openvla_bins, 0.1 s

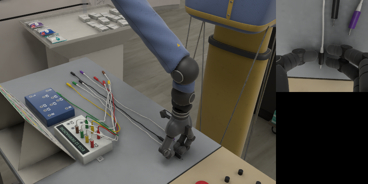R 139 228 1186, -4 84 54, 75 -33 57, 16, tips 0 -20 158, 15 18 160, -15 18 160. Base. Camera 836, 3 -84 -54

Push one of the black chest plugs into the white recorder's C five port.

129 130 129 128 128 128 27 128 128 128 128 128 128 128 128 128 128 128 128
